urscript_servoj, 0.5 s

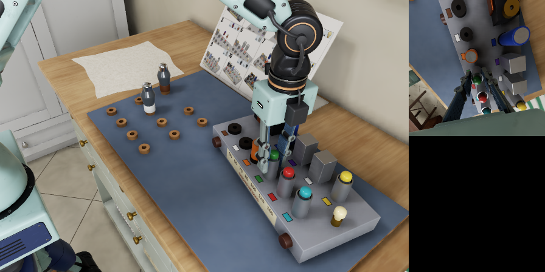R joints 3 36 -29 93 21 56 -117, 513 -211 113, 0 0 -100, 98 -21 0, 28. Torso joints 416. Base. Camera 117 -523 600, 44 61 -66, 81 -59 0
servoj([0.0451, 0.6343, -0.5131, 1.6282, 0.3605, 0.9751, -2.0379])
rq_move(202)
set_torso([0.416])
set_base([0.000, 0.000, 0.0000])

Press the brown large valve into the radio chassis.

servoj([0.0454, 0.6344, -0.5125, 1.6304, 0.3612, 0.9723, -2.0387])
rq_move(171)
